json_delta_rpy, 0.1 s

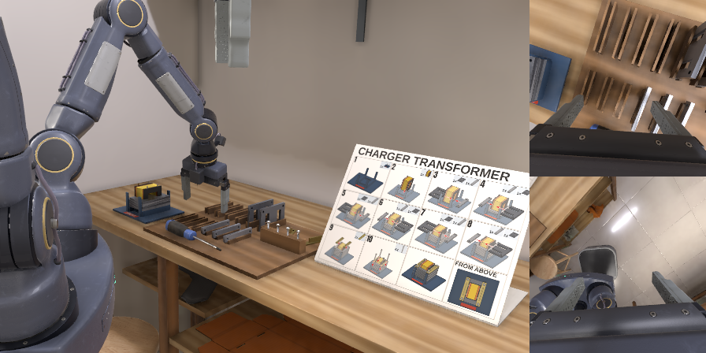R 346 -279 481, 0 0 -100, 0 -100 0, 110. L 387 445 83, 5 27 -96, 77 -63 -14, 110. Base. Camera 260 -889 493, 20 95 -25, 98 -20 3

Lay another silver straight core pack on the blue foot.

{"left": {"position": {"x": 2.9, "y": -5.4, "z": 0.3}, "rotation": {"roll": 1.8, "pitch": -2.5, "yaw": 6.3}}}
